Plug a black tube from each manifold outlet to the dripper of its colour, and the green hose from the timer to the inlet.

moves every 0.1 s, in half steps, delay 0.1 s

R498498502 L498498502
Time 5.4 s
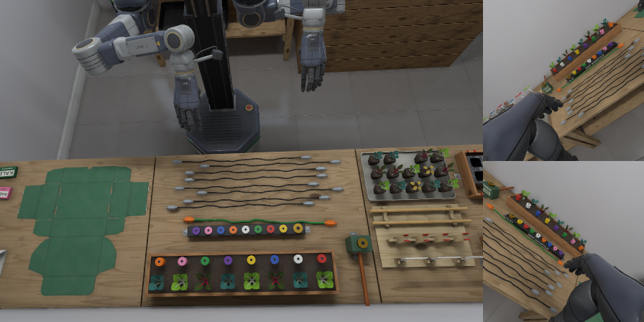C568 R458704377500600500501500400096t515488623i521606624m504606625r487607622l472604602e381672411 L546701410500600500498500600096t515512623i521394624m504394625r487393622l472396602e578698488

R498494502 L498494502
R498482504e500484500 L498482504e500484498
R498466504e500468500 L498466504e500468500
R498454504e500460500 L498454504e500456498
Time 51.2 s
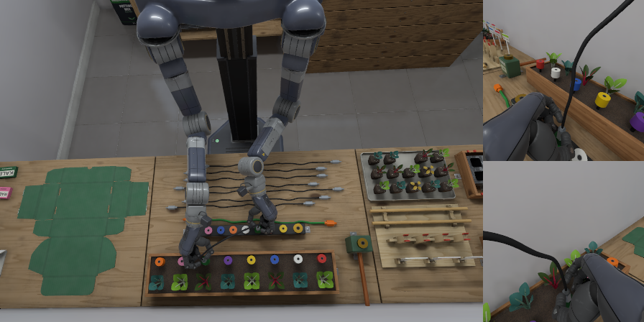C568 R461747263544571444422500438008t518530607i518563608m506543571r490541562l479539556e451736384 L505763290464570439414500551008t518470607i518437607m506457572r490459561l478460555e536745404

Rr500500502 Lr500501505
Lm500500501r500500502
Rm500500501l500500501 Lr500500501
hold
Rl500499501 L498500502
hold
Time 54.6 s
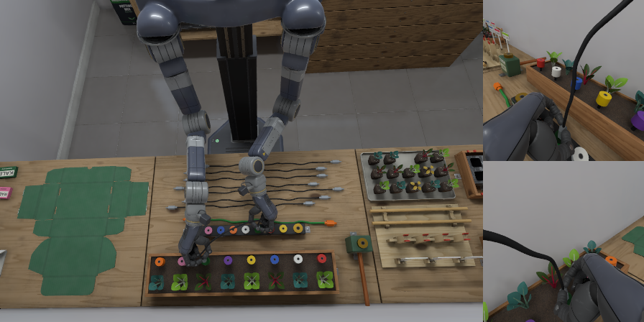C568 R461749264544570443422499438000t518535605i519555607m507544571r490541563l479539557e451737385 L505765291463570439414500552003t520467606i518442608m506455563r490457556l478458551e536745405

R502538498t499502500i500498500 L498524498
R500540500t499503499i500496500m500500498r500500498l500500498 L496518498
Rt499505499i501495500m500500497r500500497
Rt499506498i501495499m500500497l500500498
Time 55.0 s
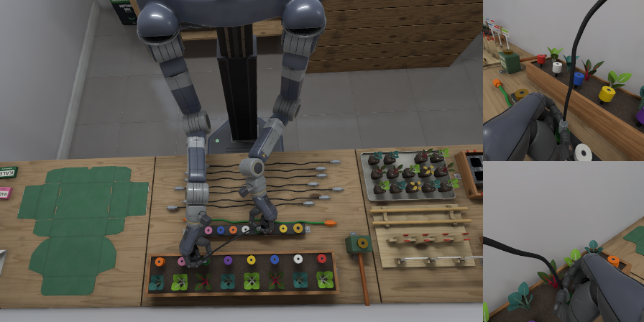C568 R461749263544569443422498438000t520535605i519555606m507543571r490541563l479540557e451736384 L505768291463570439414500552003t518466606i518442608m506455563r490457556l478458551e536745405

Rt498506498m500500497r500500497l501501498
Rm500500497l501501498
Ri500496500m500500497r500500497l500501498
Rm500500497r500501497l500500498
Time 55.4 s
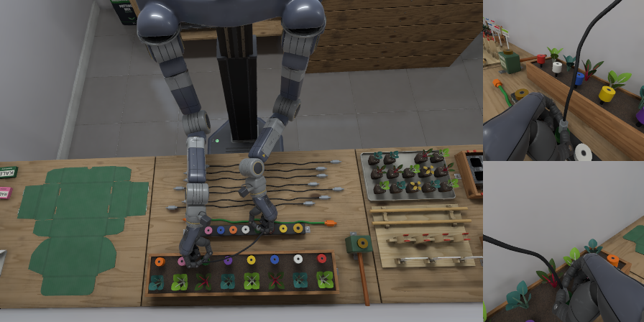C568 R461750263544569443422499438000t521535605i520554606m507544567r490541559l479540554e451737384 L505768291463570439414500552003t518466606i518442608m506455563r490457556l478458551e536745405

Rt498505499m500500497l500500498
Rm500501498l500501498
Rm500501498r499501498
hold
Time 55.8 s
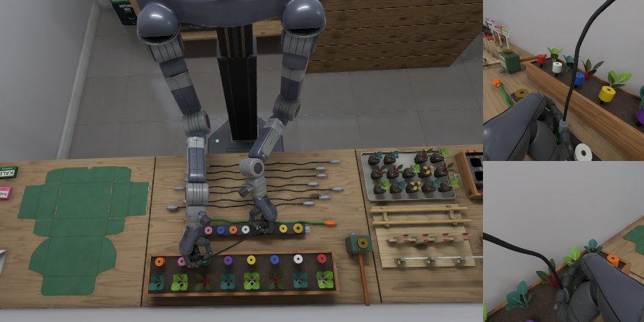C568 R461750263544569443422499438000t520535606i520554606m507544563r490542556l478541551e451737384 L505768291463570439414500552003t518466606i518442608m506455563r490457556l478458551e536745405

hold
Rr500501500 L498506500t500493496i501508496
L500502502t500498499i500502499
Rm500500501 L500500502t500501500i500499500
Lt500503501i500498500
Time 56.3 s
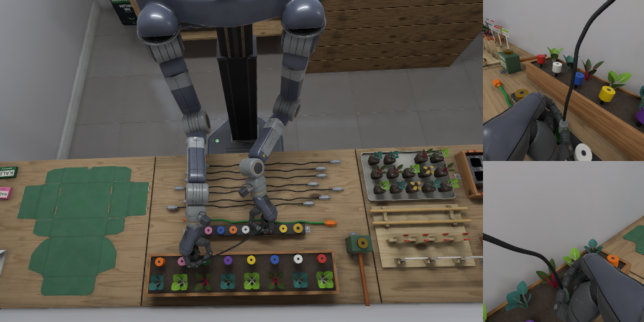C568 R461750263544569443422499438000t520535606i520554606m507545563r490543556l478542551e451737384 L505768291463570439414500552003t518466606i518441608m506455563r490457556l478458551e536745405

Lt500504501i500497500
L498498500t500504501i500497500
L498488498t500500499
L498478498t500499499i500498499m500501505r500501502l500500502
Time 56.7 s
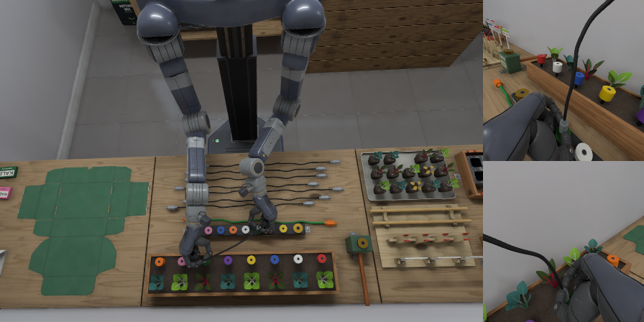C568 R461750263544569443422499438000t520535606i520554606m507545564r490543556l478542551e451737384 L505768291463571439414500552008t518470607i518438608m506455563r490457556l478458551e536746405

L498476498m500502507r500502506l501502505
L498478496m500502508r500502504l501503505
Lm500500506r500501507l501502505
Lm500499504r500501505l500500503
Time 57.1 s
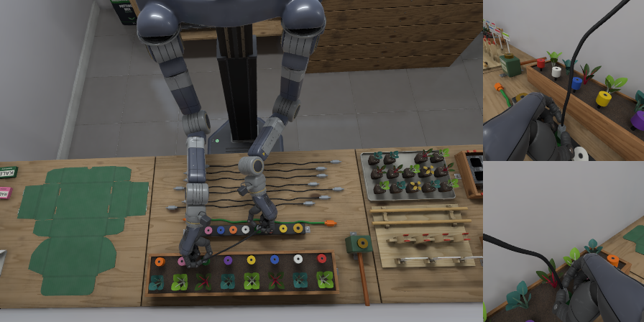C568 R461750263544569443422499438000t521535606i520554606m507545564r490543556l478542551e451737384 L505763291463571439414500552007t518469606i518437608m506457569r490459560l478460555e536745404

L500500500m500499503l500500502
Lr500500502l500500502
hold
hold
L500502498
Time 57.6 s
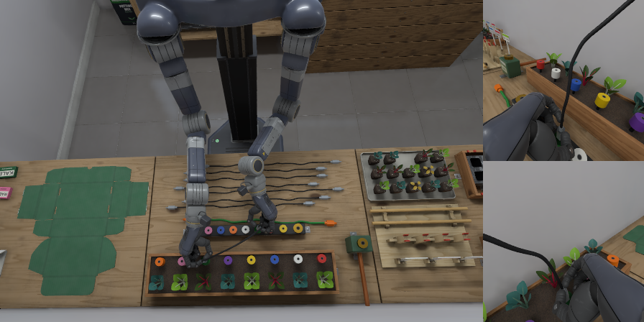C568 R461750263544569443422499438000t521535606i519554606m507545564r490543556l478542551e451737384 L505763291463570439414500552008t518469606i518436608m506456574r490459566l478461559e536745404

hold
L500502498
hold
L500500498
hold
Lt499495500i500505500
hold
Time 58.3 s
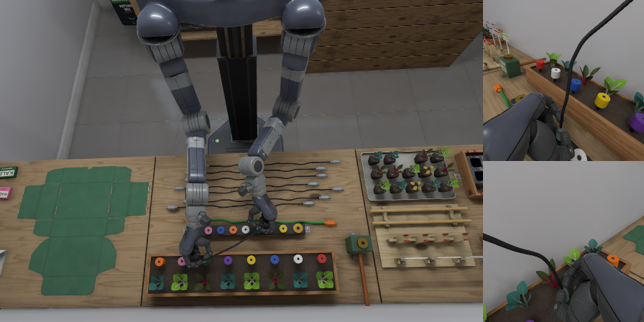C568 R461750263544569443422499438000t521535606i519554606m507545564r490543556l478542551e451737384 L505763291463570439414500552007t518469606i518437608m506456574r490459566l478460559e536745404

L502500500t500496500i500505500
hold
Lt501498498i501504498
Lt502488493i503513492m500500497r500500498l501500498
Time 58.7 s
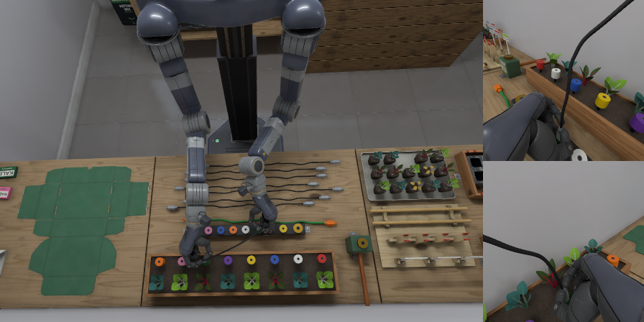C568 R461750263544569443422499438000t521535606i519554606m507545564r490543556l478542551e451737384 L505763291463570439414500552002t518466606i518441608m507456574r490459566l478460559e536745404

Lt503480487i505520486r500500497
Lt502481488i503518487m500500497l501499497
Lt501487493i501510495m500500497r500500497
Lt501493497i501506498m500500497r500500497l501500498
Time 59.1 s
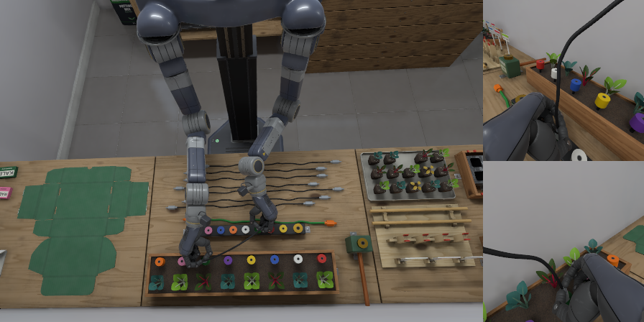C568 R461750263544569443422499438000t521535606i519554606m507545564r490543556l478542551e451737385 L505763291463570439414500552000t518460603i520449604m507456571r490459563l479460557e536745404

L502504500t500497499i500503500m500500497l500500498
L502508500t499500501i499500502m500500497r500500497l500500498
L500512500m500500497l500500498
L500516500m500500497r500499497l500499498
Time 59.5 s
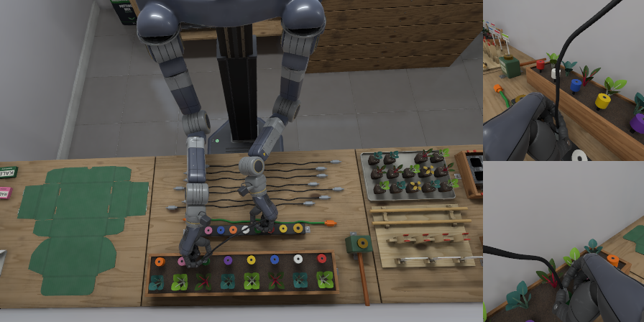C568 R461750263544569443422499438000t521535606i519554606m507545564r490543556l478542551e451737384 L505763290463570439414500552000t518460604i520449605m507456567r490460560l479460554e536745404

L500518502t499500501m500500499r500499499
Rt497504499r500500501l500500501 L502518502m500500501r500499500l501500500
Ri500497500 Lm500500502r500500502l501501501
Rm500500501 Lt499501501i500499501m500500503l500501502
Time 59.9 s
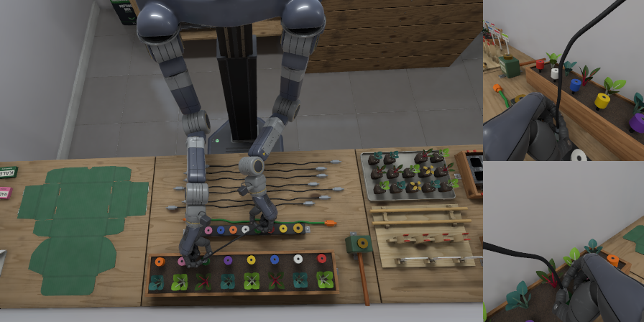C568 R461750263544569443422499438000t521535606i519554606m507545564r490543557l478542552e451737384 L505763290463570438414501552000t519460605i519449606m507456566r490459559l479459553e536745404

Lr500500502l500501502
Lm500500503r500500502l500500502
Lr500500502l501500502
Lm500500502r500500502
Lm500500502r500500502l500501502
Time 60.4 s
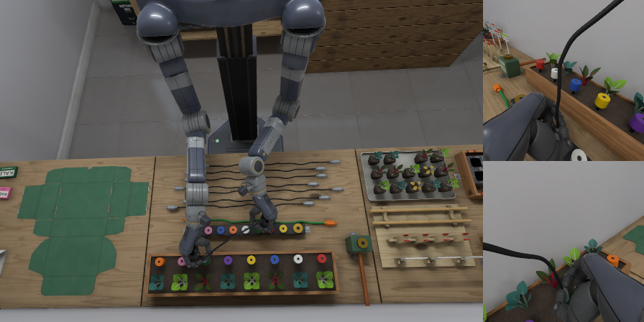C568 R461750263544569443422499438000t520535606i519554606m507545565r490543557l478542552e451737384 L505763290463570439414501552000t519460604i520448606m507456571r490459563l479460557e536745404

L502520502t498502502
L502524502
L502530500m500500501r500500501
L500534500i499499502
L500536500
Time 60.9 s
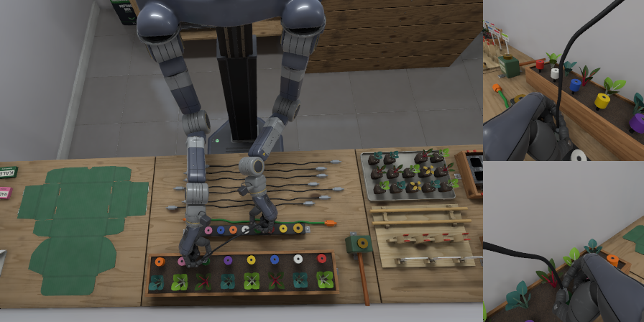C568 R461750263544569443422499438000t520535606i519554606m507545565r490543557l478542552e451737384 L505763290463569438414501552000t520460604i520448606m507456572r490459564l478461558e536745404

L500540500
hold
L502540504l501500501
hold
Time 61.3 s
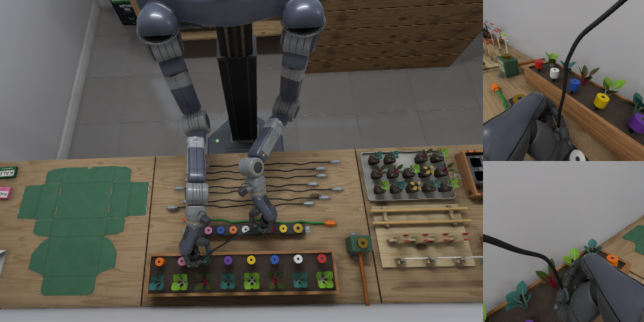C568 R461750264544569443422499438000t520535606i519554606m507545565r490543557l478542552e451737384 L505764289463569438415501552000t520461604i519448606m507456572r490459564l478461558e536745404

hold
hold
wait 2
L504540506
L504542506
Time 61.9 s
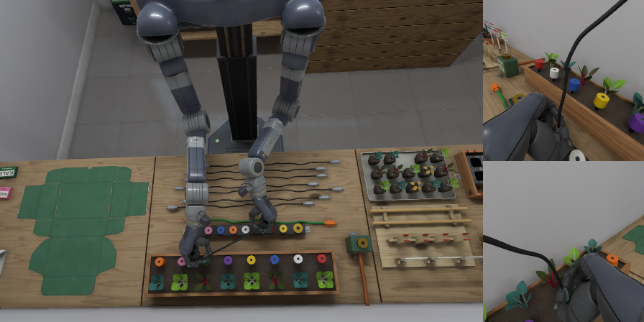C568 R461750264544569443422499438000t520535606i519554606m507545565r490543557l478542552e451737384 L505764289463569438415501552000t520461604i519448605m507456572r490459564l479461559e536745404

L504544506
L504546508
L504548508
hold
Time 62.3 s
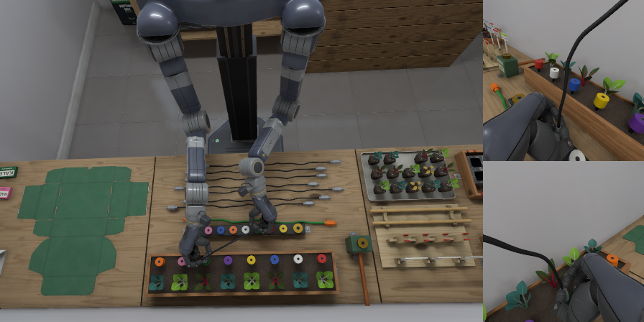C568 R461750264544569443422499438000t520535606i519554606m507545565r490543557l478542552e451737384 L505764289463568437415501552000t520461604i520448605m507456572r490459564l479461559e536745404

hold
L506548510
L506548512
hold
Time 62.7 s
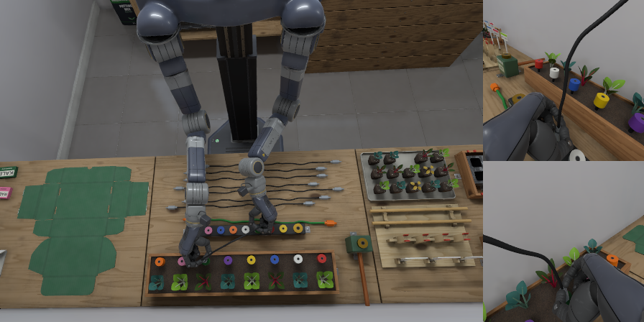C568 R461750264544569443422499438000t520535606i519554606m507545565r490543557l478542552e451737384 L505764290463568437415501552000t520461604i520449605m507456572r490459564l479461559e536745404

L508550510
hold
hold
hold
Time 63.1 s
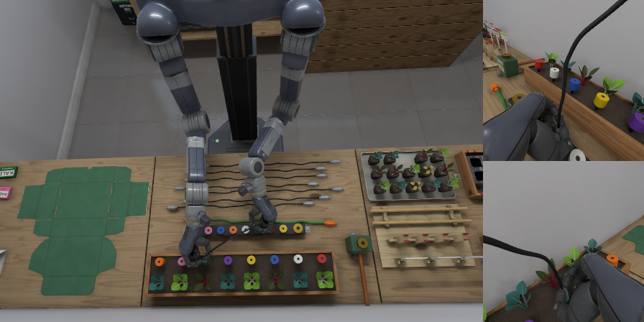C568 R461750264544569443422499438000t520535606i519554606m507545565r490543557l478542552e451737384 L505764290463568437415501552000t520461604i520449605m507456572r490459564l479461559e536745404

hold
L508550512
L510550512
hold
hold
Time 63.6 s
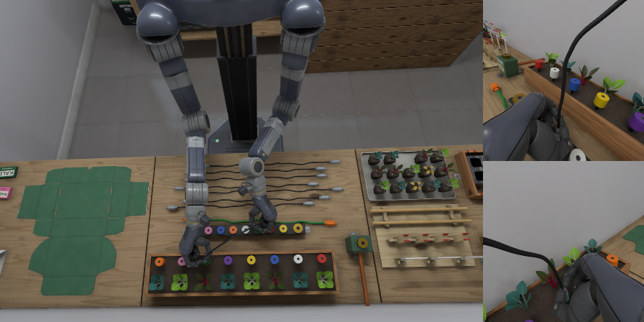C568 R461750264544569443422499438000t520535606i519554606m507545565r490543557l478542552e451737384 L505764290463568437415501552000t520461604i520449605m507456572r490459564l479461559e536745404

hold
hold
hold
hold
L512550512
